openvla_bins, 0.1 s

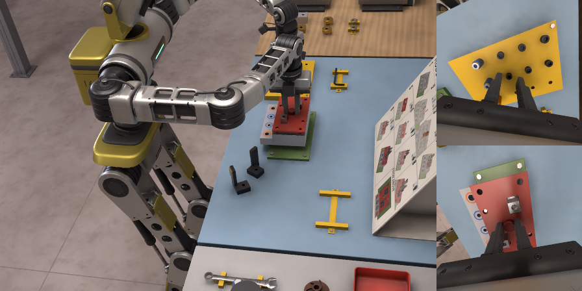R 210 -104 1682, 12 75 65, 97 5 -24, 21. L 230 -251 1924, 12 75 65, 70 -53 47, 28. Base. Camera 2017, -12 -75 -65

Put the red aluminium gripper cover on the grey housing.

128 130 130 128 128 128 0 128 128 128 128 128 128 65 128 128 128
